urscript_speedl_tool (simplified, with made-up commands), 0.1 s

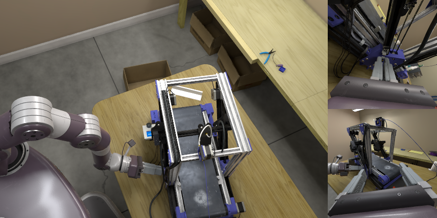R 24 950 60, 54 7 84, 83 -22 -51, 94. L 14 1081 324, 96 25 -10, 11 -70 -70, 8. Camera 1173, 3 87 49, 100 -3 0

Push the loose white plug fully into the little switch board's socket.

right: speedl(in_tool([0.000, 0.000, 0.000, 0.00, 0.00, 0.00]), a=5)
right: rq_move(0)
left: speedl(in_tool([0.016, 0.001, -0.001, 0.00, 0.00, 0.00]), a=5)
left: rq_move(241)
